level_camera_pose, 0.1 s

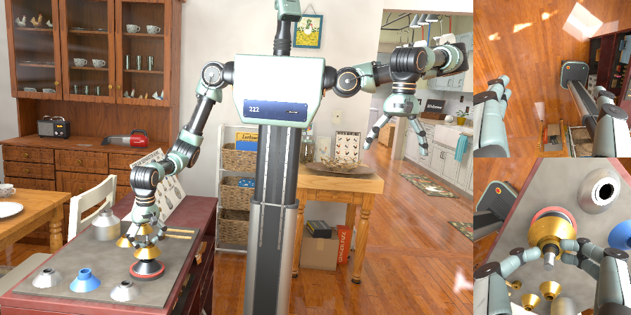R -264 556 1125, 2 100 6, -81 5 -59, 26, tips 0 -25 130, 12 18 130, -12 20 131. L 450 167 1010, 0 100 0, -97 0 24, 126, tips 0 75 145, 12 -74 147, -12 -74 147. Base. Camera 667, 1 21 98, 100 -5 0
R434639531502600506419505441026t500500500i500500500m500500500 L612542502500600500403500524126t500500500i500500500m500500500 B500500500

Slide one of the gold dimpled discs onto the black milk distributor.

R434645531502600505419505441012t500506497i500496498m500495498 L613542502
